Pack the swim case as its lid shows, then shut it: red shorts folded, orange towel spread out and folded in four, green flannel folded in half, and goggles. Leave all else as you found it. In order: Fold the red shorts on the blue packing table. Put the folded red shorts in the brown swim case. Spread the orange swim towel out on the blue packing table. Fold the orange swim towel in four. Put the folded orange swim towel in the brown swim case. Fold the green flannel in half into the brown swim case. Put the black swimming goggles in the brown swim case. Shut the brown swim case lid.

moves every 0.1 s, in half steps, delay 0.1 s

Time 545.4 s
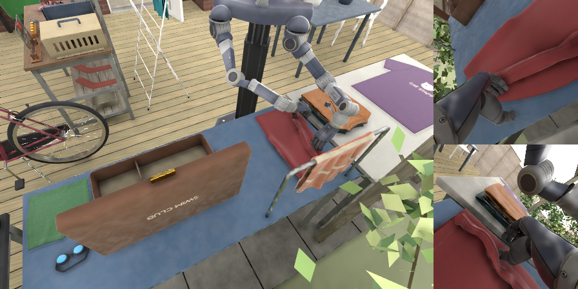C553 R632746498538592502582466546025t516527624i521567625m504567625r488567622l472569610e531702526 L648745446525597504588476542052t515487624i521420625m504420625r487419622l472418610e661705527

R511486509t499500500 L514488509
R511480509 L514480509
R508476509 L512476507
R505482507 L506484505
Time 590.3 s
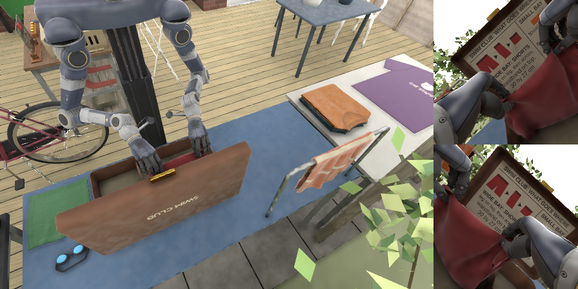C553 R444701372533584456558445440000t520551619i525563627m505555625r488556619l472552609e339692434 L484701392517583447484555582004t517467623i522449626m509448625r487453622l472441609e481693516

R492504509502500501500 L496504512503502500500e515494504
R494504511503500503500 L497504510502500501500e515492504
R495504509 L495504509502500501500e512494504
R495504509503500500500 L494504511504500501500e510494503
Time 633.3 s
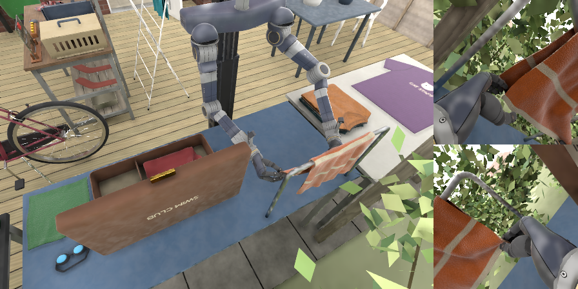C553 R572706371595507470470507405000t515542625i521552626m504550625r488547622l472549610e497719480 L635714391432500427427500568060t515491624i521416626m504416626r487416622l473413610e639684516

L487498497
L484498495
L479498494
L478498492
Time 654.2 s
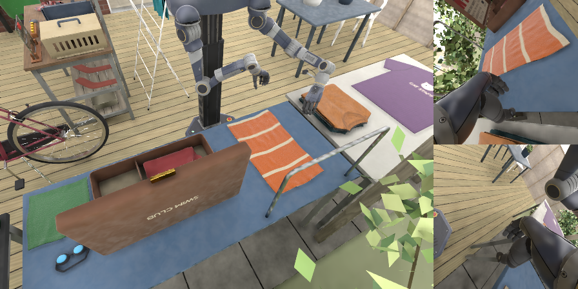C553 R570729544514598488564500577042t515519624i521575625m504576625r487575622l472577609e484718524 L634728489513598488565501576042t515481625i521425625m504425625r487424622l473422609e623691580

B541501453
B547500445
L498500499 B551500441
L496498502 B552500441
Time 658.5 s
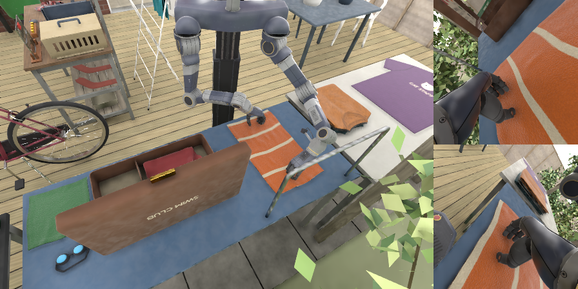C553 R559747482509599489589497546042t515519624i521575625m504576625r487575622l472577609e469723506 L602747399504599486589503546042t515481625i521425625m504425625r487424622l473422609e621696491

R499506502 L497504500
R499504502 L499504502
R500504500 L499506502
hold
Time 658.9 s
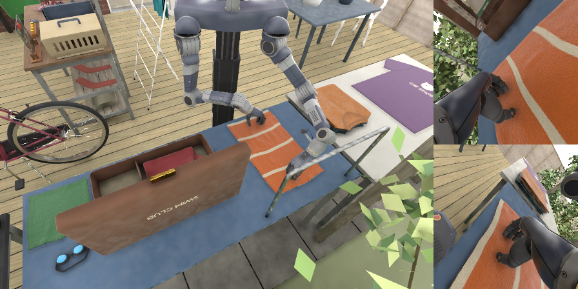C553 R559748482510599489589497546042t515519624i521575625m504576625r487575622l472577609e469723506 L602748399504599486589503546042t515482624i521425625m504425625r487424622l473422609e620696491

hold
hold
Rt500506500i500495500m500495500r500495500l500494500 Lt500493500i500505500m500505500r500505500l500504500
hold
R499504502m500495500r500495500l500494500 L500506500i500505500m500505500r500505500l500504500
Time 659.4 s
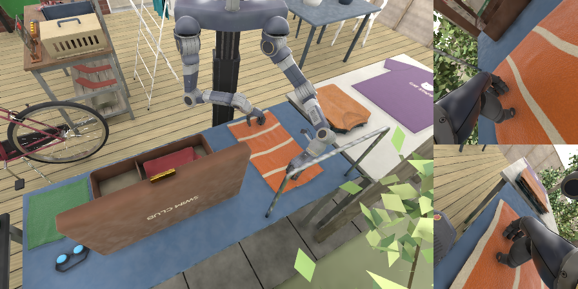C553 R560748482509599489589497546036t514521624i521572625m504572625r487572622l472573609e469723506 L602748399504599486589503546036t514479625i521428625m504428625r487428622l473425609e620696491

Rt501505500i500495500m500495500r500495500l500495500 Lt501494500i500505500m500505500r500505500l500504500
Ri500495500m500495500r500495500l500495500 Li500505500m500505500r500505500l500505500
Rt501505500i500495500m500495500r500495500l500495500 Lt500495500i500505500m500505500r500505500l500505500
Rt501505500i500495500m500495500r500495500l500495500 Lt500494500i500506500m500505500r500506500l500505500
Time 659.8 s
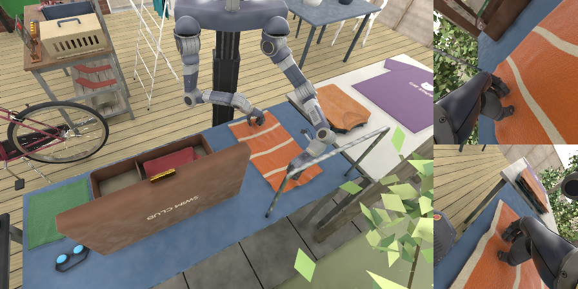C553 R560748482510599489589497546028t514524625i521567625m504566625r487566622l472567609e469723506 L602748399504599486589503546027t515475625i521432626m504434625r487434622l472430609e620696491

Rt501505500i500495500m500495500r500495500l500495500 L500504503t500494500i500506500m500505500r500506500l500505500
Rt501506500i500494500m500495500r500495500l500495500 Lt501494500i500506500m500505500r500506500l500505500
Rt501506500i500494500m500495500r500495500l500495500 L499506502t501493500i500507500m500505500r500506500l500505500
Rt500506500i500494500m500495500r500494500l500495500 Lt501493499i500507499m500505500r500506500l500505500
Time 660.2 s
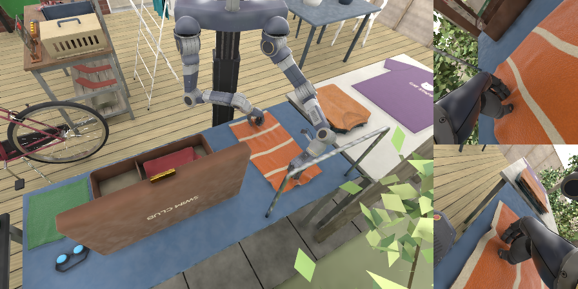C553 R560748482510599489589496546017t515529625i521562626m504560625r487560622l472561609e469723506 L602748398504599486589503546016t514470625i521438626m504440625r487441622l472437609e620696491

R497504500t500506500i500493500m500495500r500494500l500495500 Lt501493499i500507499m500505500r500506500l500506500
Rt500506500i500493500m500495500r500494500l501495500 Lt501493500i500507500m500505500r500506500l500506500
Rt501507499i500492499m500494499r500494500l501495500 Lt500494500m500505500r500506500l500506500
R499504502t501508499i500491498m500494499r500494500l500495500 Lt500493499i500507499m500506499r500506500l500506500
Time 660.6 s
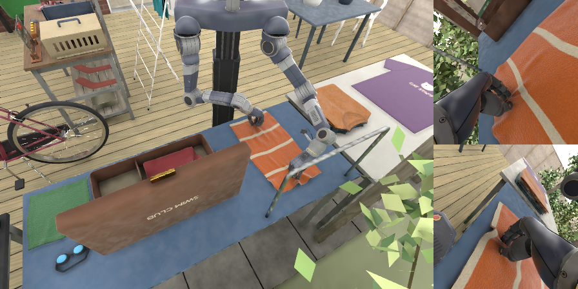C553 R560748482510599489589496546006t514534625i521556627m504555626r487552622l473554609e469723506 L602748398503599486589503546007t515466626i521444627m504444626r487449622l472444609e620696491

Rt501508499i500491498m500494499r500494500l500495500 Lt500498499i500504499m500507499l500506500
Rt500503499i500497499m500494499l500496500 Lm500507499l501505500
Rt500504499i500497499m500496499 Lm500507499
Rt502521493i499488496m501494497 L502506504t502479493i499512496m500505497
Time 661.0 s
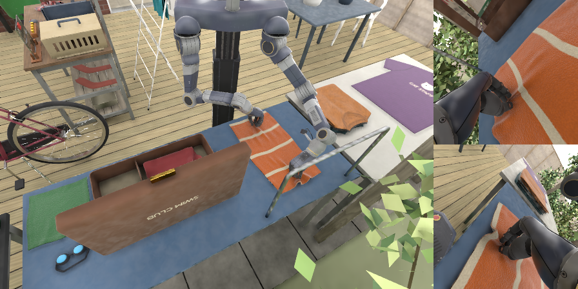C553 R560748482510599489589496546003t514534625i521554626m504551626r487547622l472549609e469723506 L601748398503599486589504546005t514467625i521445626m504449627r487453622l473450610e620696491

Rt505536484i498480492m501491495 Lt505463484i498520491m501508494
Rt507546474i498474487m501488493 Lt507453474i498525487m501511492
Ri497475487m501487493
L499508504
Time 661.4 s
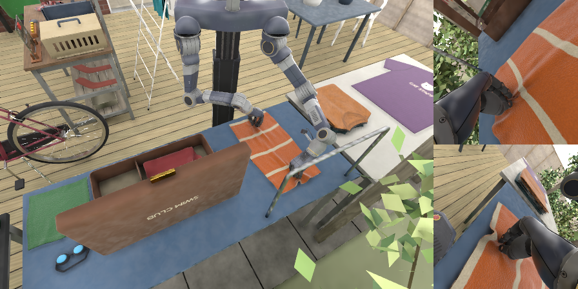C553 R560748482510599489589496546000t515538625i522552626m501551626r487547622l472549609e469723506 L602748399503599486589503546000t514462625i522446626m501449625r487453622l473451610e620696491

Ri497474487m504487493
L499506502i497526487
Rt506544474i497473486m504486492
hold
hold
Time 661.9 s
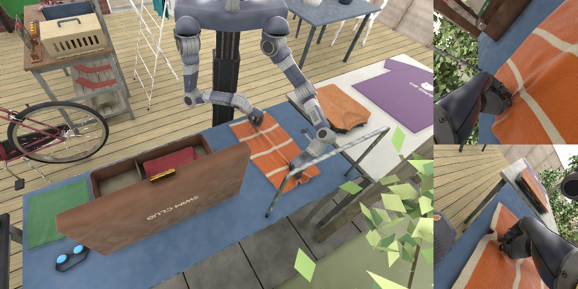C553 R560748482510599489589496546000t515539625i521553626m502552626r487547622l472549609e469723506 L602748399503599486589503546000t514462624i522446626m501449625r487453622l473451610e620696491

Rm502485492 L499504502
hold
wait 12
R497494503 L497494503
R497482503 L497482503
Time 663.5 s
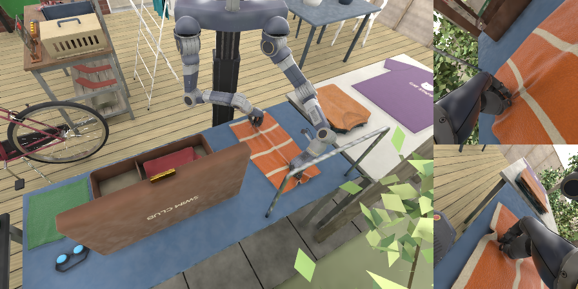C553 R560748482510599489589496546000t515539625i522553626m504552626r487547622l472549609e469723506 L602747399504599486589503546000t514461624i522446626m501449625r487453622l473451610e621696491

R499474502 L499474502t507461476
R499468502 L499468502t507477485i497519490m502507497
R499464502500500500500 L499462502
R499462502 L499460502t507478485
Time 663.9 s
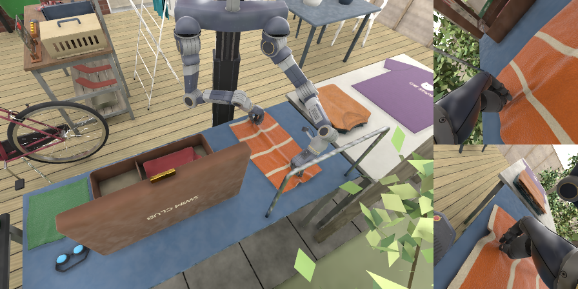C553 R560742482509599489589496546000t515539625i522553626m504552626r487547622l472549609e471722503 L602742399504599486589503546000t513444618i522452624m503453623r487453622l473451610e622694491

R499460502 L499460504t507477485i497519490m502507496
R499458502 L500458503r500496500l500498500
R500456503 L500454503l500497500
R502454504 L500452503t506483490i498516492m502506497e515478497
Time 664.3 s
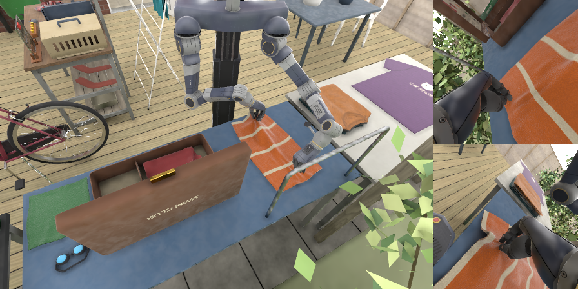C553 R560733482509599489589497546000t515539625i522553626m504552626r487547622l472549609e473721498 L602733399504599486589503546000t513443618i521452624m502453624r487451622l473450609e624691491

R502450504 L502450504t503497498i499508497m502501499
R502446504 L502448504t502502500i500505499m502500500
R503444503 L502444504t501505501i501504499m501500500l500499500
R503442503 L503440505t499510503i500501500m500499501
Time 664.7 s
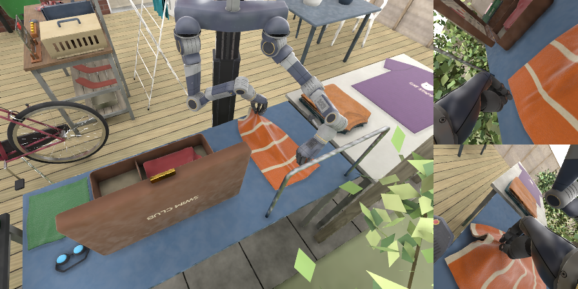C553 R561721482509599489589496546000t515539625i522553626m504552626r487547622l472549609e478718491 L603721399504599486589503546000t514445618i523450626m504452624r487449622l473448610e627687490

R503440505 L503438505t498509502i500501500m500498501
R503442505 L502440504t498509502
R502462504 L500462503i501500500
hold
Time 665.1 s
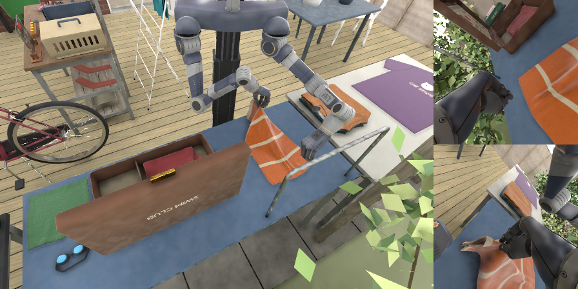C553 R562709483510599489589496546000t515539625i522553626m504552626r487547622l472549609e484713484 L604709400504599486589503546000t514448618i524451625m504453624r487449622l473447610e629682488

Lt497508502m499497502
hold
Li501498501
Lt496508502
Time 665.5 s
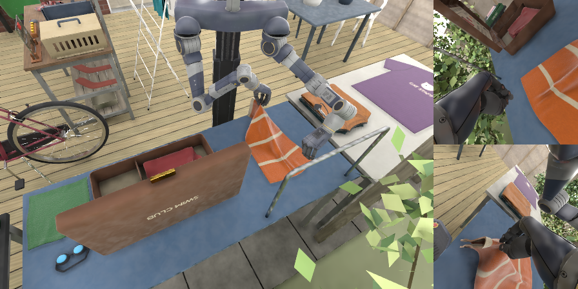C553 R562708483509599489589496546000t515539625i522553626m504552626r487547622l472549609e484713484 L604708400504599486589503546000t514449617i524451625m504454624r487449622l473447610e629682488

hold
Lt496508502i501497501
L497498503t496508502
Li501497501
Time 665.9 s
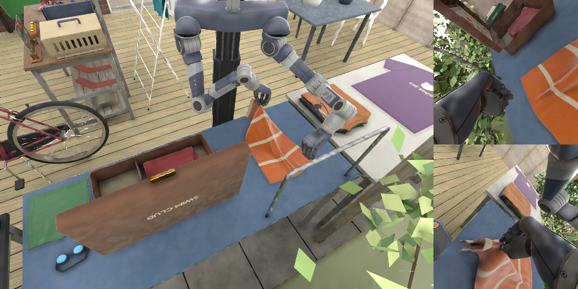C553 R562708483509599489589497546000t515539625i522553626m504552626r487547622l472549609e484713484 L604709400504599486589503546000t514450617i525450626m504454624r487449622l473447610e629682488

Lt495507502
hold
hold
hold
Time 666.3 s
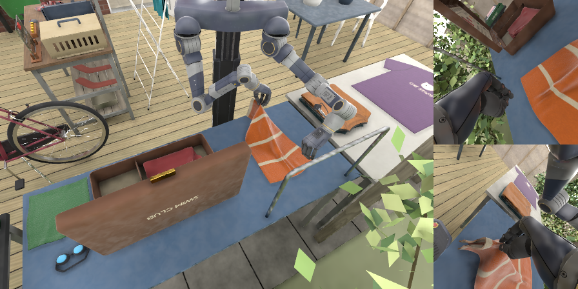C553 R562708483509599489589497546000t515539625i522553626m504552626r487547622l472549609e484713484 L604709400504599486589503546000t514451616i526448626m504454624r487449622l473447610e629682488

hold
hold
hold
hold
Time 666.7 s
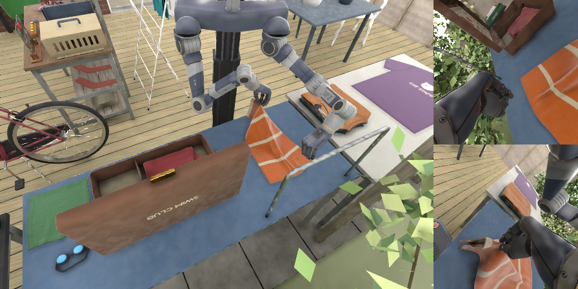C553 R562708483509599489589497546000t515539625i522553626m504552626r487547622l472549609e484713484 L604709400504599486589503546000t514451616i526448626m504454624r487449622l473447610e629682488

hold
hold
hold
Li500501500
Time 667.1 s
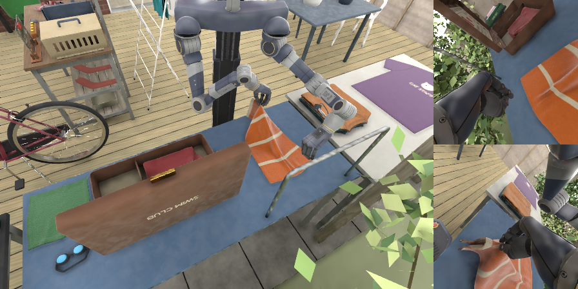C553 R562708483509599489589497546000t515539625i522553626m504552626r487547622l472549609e484713484 L604709400504599486589503546000t514451616i526449626m504454624r487449622l473447610e629682488

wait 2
L494506508t496504501
L490516512t495510502i501495501m499490502r500494501l498494501
L490520515t495529505i501479503m499472505r499477502l497480503e500512516
L491520514t495541504i501464502m499461503r499466500l500469501e500512516
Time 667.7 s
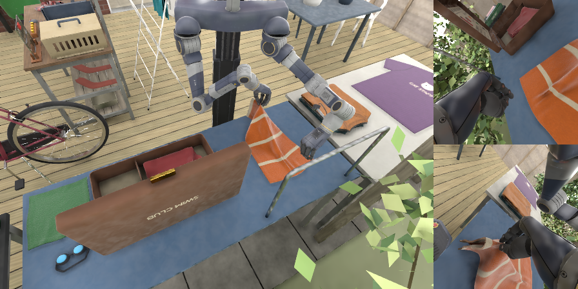C553 R562708483509599489589496546000t515539625i522553626m504552626r487547622l472549609e484713484 L603711401504599486589503546000t514454617i526446627m503450625r487445623l472443610e629684491

L491520514499500502500t499535502i499469501m501468499r501473499l502475499e497516513
L490522515t501523500i499481499l502482496e497518513
L491522514t502510501i497492499m501492498r501492499l501491497
L490524512t502504502i497497499r500495499l500493498
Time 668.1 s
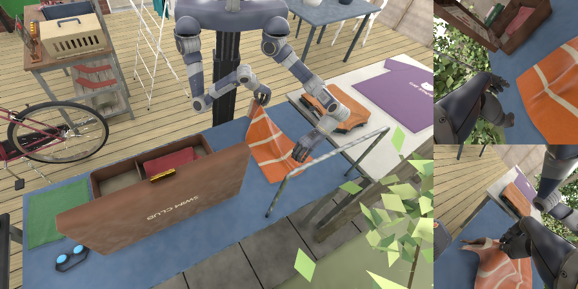C553 R562709483509599489589497546000t515539625i522553626m504552626r487547622l472549609e484713484 L601716404503599486589504546068t511495621i526412628m503412626r488414622l472414610e629688494

L490522512i497498499
L491524514t502500501i498500499
L493526512
L491528514i499501499
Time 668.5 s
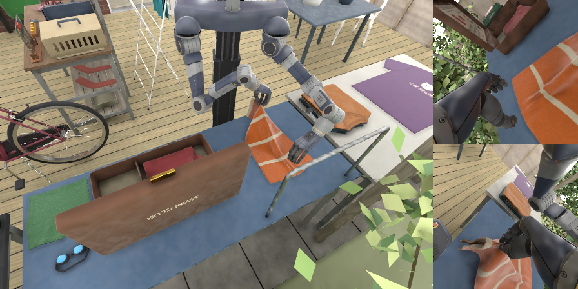C553 R562708483509599489589496546000t515539625i522553626m504552626r487547622l472549609e484713484 L600722407503599486589504546072t513497623i523410627m503410625r487410622l472408608e627692497

L490528515t501499501
L490530515i499500499
L491530514
L491530514t501499500
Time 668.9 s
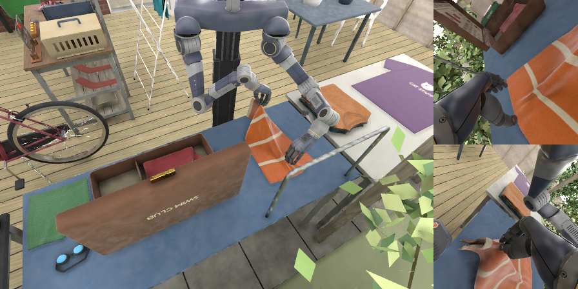C553 R562708483509599489589496546000t515539625i522553626m504552626r487547622l472549609e484713484 L598729409503599486589504546071t514496624i522411626m503410625r487410622l472408608e625697500

L493532512t501500500
L494530511e496510512
L494528508
L495526506
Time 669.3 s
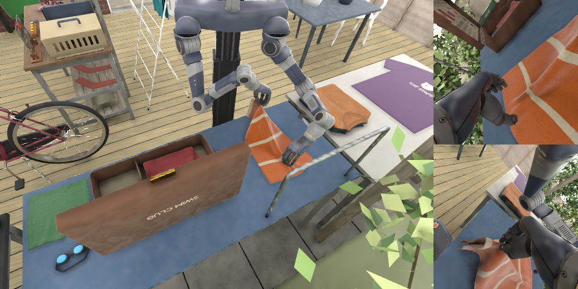C553 R562708483509599489589496546000t515539625i522553626m504552626r487547622l472549609e484713484 L597736411503599486589504546071t515496624i521410626m503410625r487410622l472408608e623700503

L496526505
L497524503
L499522502
L499522502
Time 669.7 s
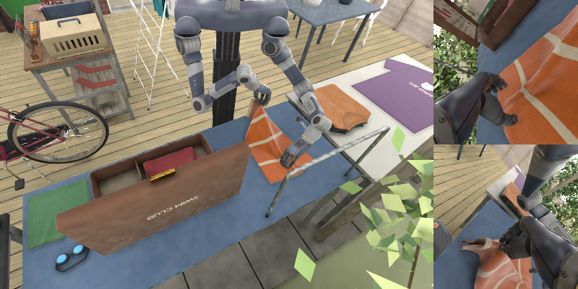C553 R562708483509599489589497546000t515539625i522553626m504552626r487547622l472549609e484713484 L597742412503599486589504546071t515496624i521410626m503410625r487410622l472408608e622702504

L499520502
L499518502
hold
L497502503
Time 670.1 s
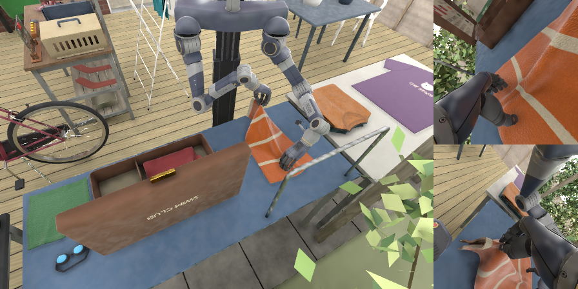C553 R562708483509599489589497546000t515539625i522553626m504552626r487547622l472549609e484713484 L597747412503599486589504546071t515496624i521410626m503410625r487410622l472408608e620703504

hold
hold
hold
L497500500
L497502500
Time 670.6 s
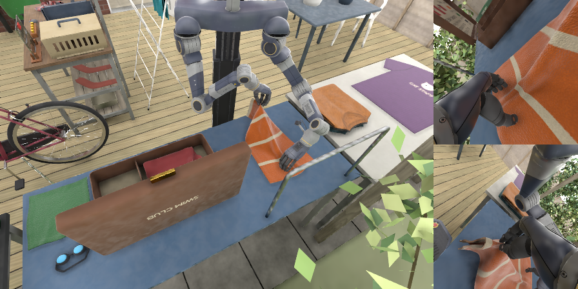C553 R562708483509599489589497546000t515539625i522553626m504552626r487547622l472549609e484713484 L597747412503599486589504546071t515496624i521410626m503410625r487410622l472408608e620703504

L499504502
L499504502
L499504502
L499506502
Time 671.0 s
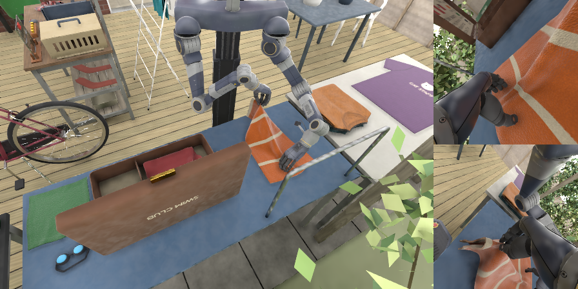C553 R562708483509599489589496546000t515539625i522553626m504552626r487547622l472549609e484713484 L597748412503599486589504546071t515496624i521410626m503410625r487410622l472408608e620703504

hold
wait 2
Lt500493501i500503500m501505500r500505500l500505501
hold
Li500503500m500505500r500505500l500505500
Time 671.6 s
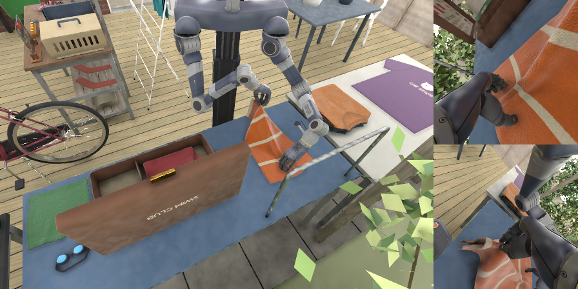C553 R562708483509599489589496546000t515539625i522553626m504552626r487547622l472549609e484713484 L597748412504599486589503546069t515495624i521411626m504412625r487412621l472411609e620703504

Lt500495500i500504500m500505500r500505500l500505500
Lm500505500r500505500
L497504500t501501500i500504500m500505500r500505500l500505500
Li500504500m500505500r500505500l500505500
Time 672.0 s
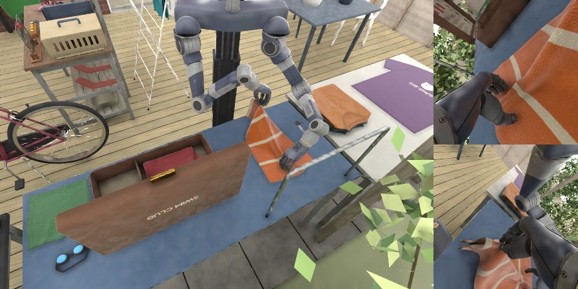C553 R562708483509599489589497546000t515539625i522553626m504552626r487547622l472549609e484713484 L597748412504599486589503546062t514493624i521414626m504419625r487419622l472417609e620703504

Li500504500m500505500r500505500l500505500
Li500504500m500505500r500505500l500505500
Li500505500m500505500r500505500l500505500
Lm500505500r500505500l500505500
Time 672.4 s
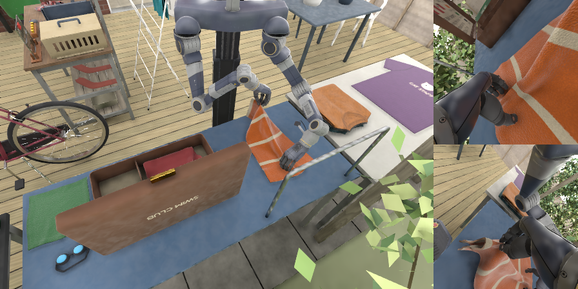C553 R562708483509599489589496546000t515539625i522553626m504552626r487547622l472549609e484713484 L597748412503599486589503546058t515495624i521418626m504425625r487425622l472424609e620703504

Li500505500m500505500r500505500l500505500
Li500505500m500505500r500505500l500505500
L499506502i500506500m500505500r500505500l500505500
Li500506500m500505500r500505500l500505500
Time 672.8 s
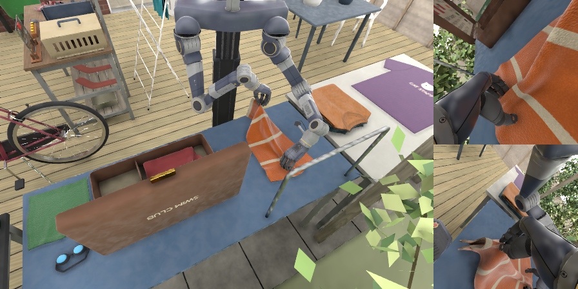C553 R562708483509599489589496546000t515539625i522553626m504552626r487547622l472549609e484713484 L597748412503599486589504546053t515495624i521423626m504431626r487431622l472430609e620703504

Li500506500m500505500r500505500l500505500
Li500506500m500506500r500505500l500505500
Li500507500m500506500r500505500l500505500
L500504503i500507500m500506500r500505500l500505500
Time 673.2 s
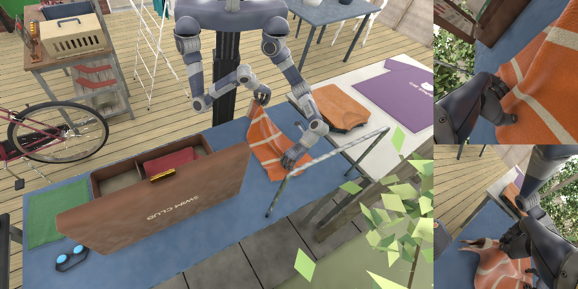C553 R562708483509599489589496546000t515539625i522553626m504552626r487547622l472549609e484713484 L597748411503599486589504546047t515495624i521429626m504438626r487437622l472437609e620703504

Li500507500m500506500r500505500l500506500
L500506503i500508500m500506500r500505500l500506500
Li500508499m500506499r500505500l501506500
Li500508499m500506499r500505500l501506500
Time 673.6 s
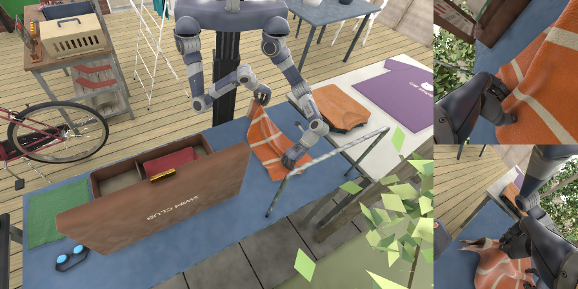C553 R562708483509599489589496546000t515539625i522553626m504552626r487547622l472549609e484713484 L597748411503599486589504546039t515495624i521437626m504445626r487443622l472444609e620703504

Li500508499m500506500r500505500l500506500
Lr500505500l500505500
Li500506500m500504500r500505500
Li500505500r500504500
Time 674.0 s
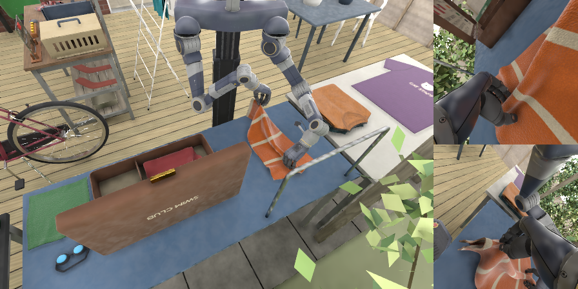C553 R562708483509599489589496546000t515539625i522553626m504552626r487547622l472549609e484713484 L597748412503599486589504546032t515495624i521445626m504451626r487450622l472450610e620703504

Li500506500
Li500507498
Lt501472497i499510496m500504498
Lt503455490i498516492m501508495
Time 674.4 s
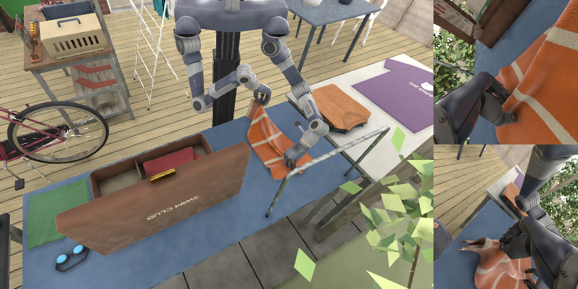C553 R562708483509599489589496546000t515539625i522553626m504552626r487547622l472549609e484713484 L597748412503599486589504546026t515494624i521453624m504454625r487453622l472451609e620703504

Lt505444482i497518490m501511494
Lt505458483i498516490
Lm500508495
L496504502t505459482
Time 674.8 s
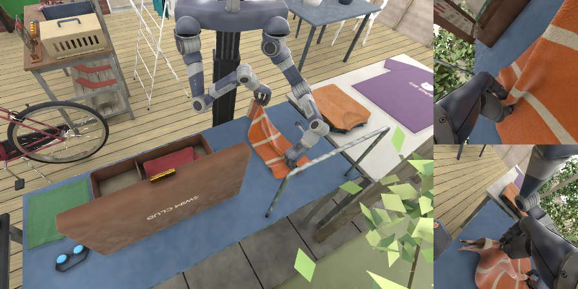C553 R562708483509599489589497546000t515539625i522553626m504552626r487547622l472549609e484713484 L597748412503599486589504546002t515473623i521457623m505456624r487453622l472451609e620703504

L497506500t505459481
hold
hold
hold
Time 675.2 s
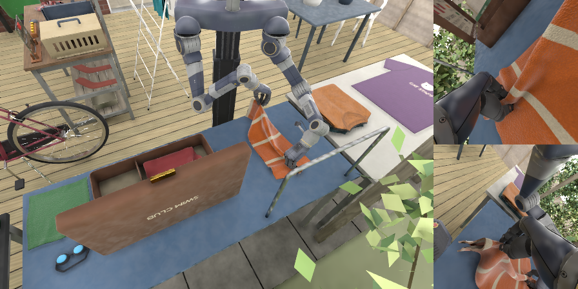C553 R562708483509599489589497546000t515539625i522553626m504552626r487547622l472549609e484713484 L597748412503599486589504546002t515472623i521456623m504456624r487453622l472451609e620703504

hold
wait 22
L497492500
L497484500
L497476500
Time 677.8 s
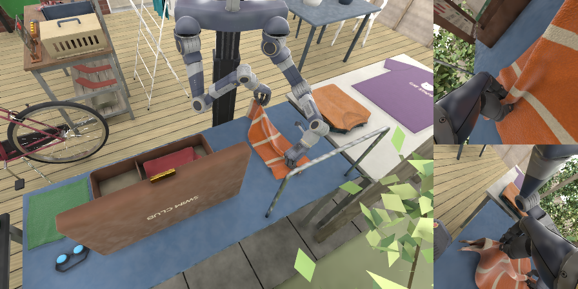C553 R562708483509599489589497546000t515539625i522553626m504552626r487547622l472549609e484713484 L597747411503599486589504546001t515472623i521455624m504456624r487453622l472451609e620703504

L500466500
L504458495
L504452488
L504448483
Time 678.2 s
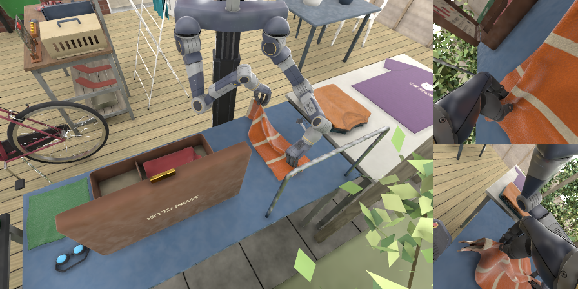C553 R562708483509599489589497546000t515539625i522553626m504552626r487547622l472549609e484713484 L598740410503599486589504546001t515472623i521455624m504456624r487453622l472451609e622700501

L506444479
L506442479
L505442481e517464473
L504444485
